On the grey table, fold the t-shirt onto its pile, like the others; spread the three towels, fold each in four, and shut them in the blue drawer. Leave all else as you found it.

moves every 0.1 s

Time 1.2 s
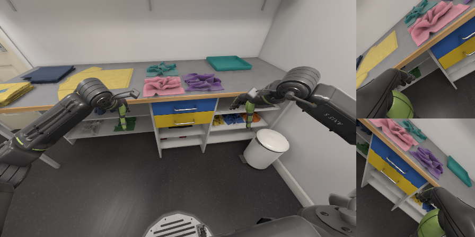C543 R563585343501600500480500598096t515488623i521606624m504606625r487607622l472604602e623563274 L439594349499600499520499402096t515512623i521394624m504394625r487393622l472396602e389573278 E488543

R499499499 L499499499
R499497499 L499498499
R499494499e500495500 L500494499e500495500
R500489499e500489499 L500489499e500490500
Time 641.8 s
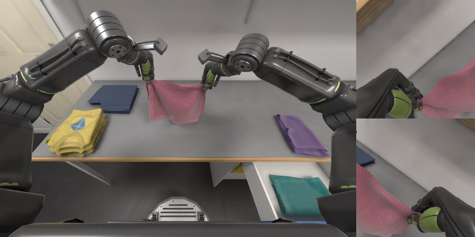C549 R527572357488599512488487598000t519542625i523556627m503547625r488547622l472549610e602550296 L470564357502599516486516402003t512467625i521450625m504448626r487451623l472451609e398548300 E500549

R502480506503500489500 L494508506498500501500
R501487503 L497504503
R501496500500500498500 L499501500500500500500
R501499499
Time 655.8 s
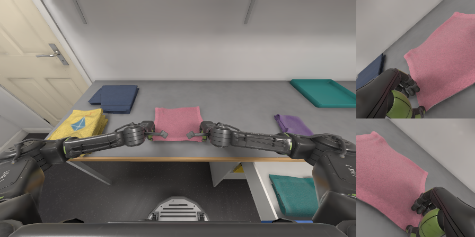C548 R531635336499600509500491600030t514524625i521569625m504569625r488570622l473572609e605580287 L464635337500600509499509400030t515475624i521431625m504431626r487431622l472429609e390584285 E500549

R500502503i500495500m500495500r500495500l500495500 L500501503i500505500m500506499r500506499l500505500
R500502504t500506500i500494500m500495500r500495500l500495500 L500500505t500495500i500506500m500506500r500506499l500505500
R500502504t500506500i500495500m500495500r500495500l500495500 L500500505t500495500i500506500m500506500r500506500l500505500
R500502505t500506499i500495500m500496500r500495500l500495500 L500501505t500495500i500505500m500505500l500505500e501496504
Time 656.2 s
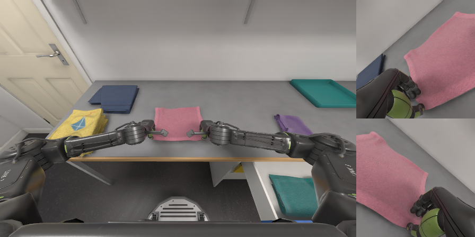C548 R531635338499600509500491600018t515529625i521562626m504562625r488563622l473565609e605580288 L464635339500600509499509400017t515470625i521438626m504439626r487439621l472436609e390584285 E500549

R500502505t500507499i500494500m500496500r500495500l500495500 L500500505t500495500i500506500m500506500r500505500l500505500e501496504
R500502505t500507499i500495500m500496500r500495500l500495500 L500500505t500494500i500505500m500506500r500506500l500505500
R500501505i500495500m500497501r500495500l500495500 L500500504t500494499i500505500m500506499l501505500
Rt500501500i500495500m500497501r500495500l500495500 L500500503t500493499i500505500m500506499r500505500l501505500
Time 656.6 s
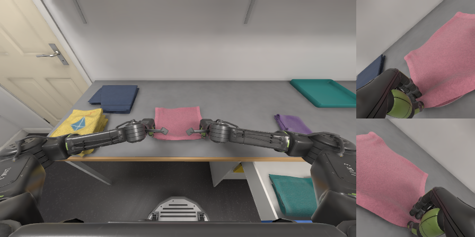C548 R531634340499600509500491600009t515532625i521555626m504556624r488557622l473558609e604580289 L464635341500600509499509400005t516466625i521446625m504446626r487446622l472442609e390583287 E500549

Ri500495500m500497501r500495500l500495500 Lt499493499i500504500m500506499r500506500l500505500
R501502500i500494499m500496500r500495500l500495500 Lt499498499i500505500m500505500r500506500l500505500
Ri500494498m500495500r500495500l500495500 Li500505499m500505500l500505500
Rm500495500r500495500l500495500 Lt500486496i500505498m500503498l500505500
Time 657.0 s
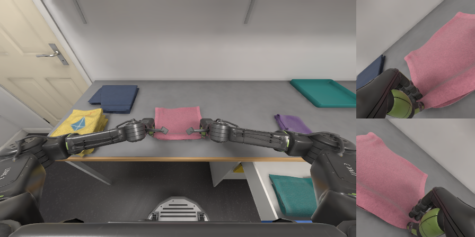C548 R531634341499600509500491600007t515529625i521551626m504553625r488551622l472552609e604580289 L464635341500600509500509400003t515468625i521450626m504451626r487452622l472448609e391583287 E500549

Rm500495500 L500501499t503468488i499513494m501506496
Rt501514497i500496499m500498499 Lt506454476i498520489m501510493
Rt503531489i499488495m501494496 Lt506453472i497524487m501511493
Rt506545477i498479489m501489493
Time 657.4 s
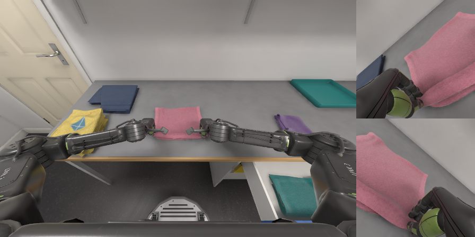C548 R531634341499600509500491600003t515533625i521550626m504550625r488547622l473549609e604580289 L464635341500600509500509400000t515461624i522446626m506459621r487453622l472451609e391583287 E500549

Rt507547473i497475487m501487493 Li497527486m499503498
Lt507458474
hold
Ri497474486
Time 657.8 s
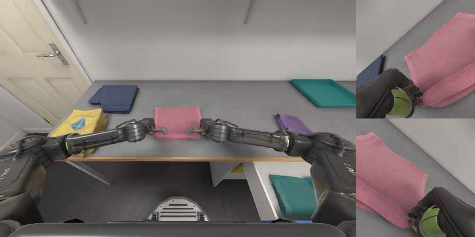C548 R530634341499600509500491600000t515536624i521550626m505550625r488547622l473549609e604580289 L464635341500600509499509400000t515460624i522446626m506459621r487453622l472451609e391583287 E500549

Rt506544474m500486493
R501502500 L500500500
R501499501500500499500 L500498501
R501495503501500499500 L500495503
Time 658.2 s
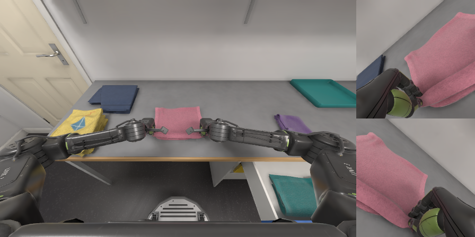C548 R531634341500600509500491600000t515537624i521550626m503550626r488547622l473549609e604580289 L464634341500600509499509400000t515460624i522446626m506459621r487453622l472451609e391583287 E500549

R501492505501499500500t507544474m502486492 L501491505501501500500
R500489506502498500500 L501488506502502500500
R500487505 L501487505503502500500
R500486505502499500500e501491503 L501488504
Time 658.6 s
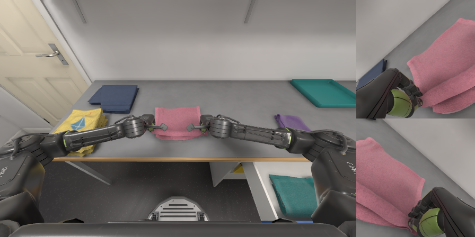C549 R530629343500599511498489599000t515537624i521550626m504550626r488547622l473549609e604578289 L464630344500599512497512401000t515460624i522446626m506459621r487453622l472451609e390581287 E500549

R500487505502498500500 L501489504502501500500
R500488505 L501489505502502500500
R499489505501499500500 L500490505
R499491504502499500500 L500491504501501500500
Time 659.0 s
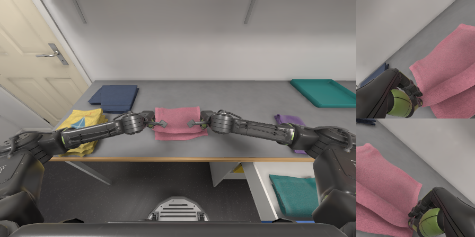C549 R530625346500599513495486599000t515537624i521550626m504550626r488547622l473549609e605575290 L464626346501599513495514401000t515460624i522446627m506459621r487453622l472451609e390579288 E500549

R500495502
R500497500
hold
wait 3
R500500499
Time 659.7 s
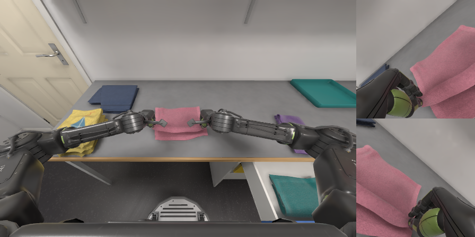C549 R530624347499599514495486599000t515537624i521550626m504550626r488547622l473549609e605575290 L464625347501599514495514401000t515460624i522446627m506459621r487453622l472451609e390579288 E500549

R500500500 L500500500
hold
hold
hold
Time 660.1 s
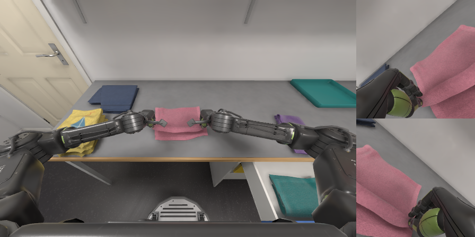C549 R530624347499599514495486599000t515537624i521550626m504550626r488547622l473549609e605575290 L464626347501599514495514401000t515460624i522446627m506459621r487453622l472451609e390579288 E500549

R500493505 L500492505
R501487511 L501486511
R501484514500499500500 L501482514
R501484516 L500482516
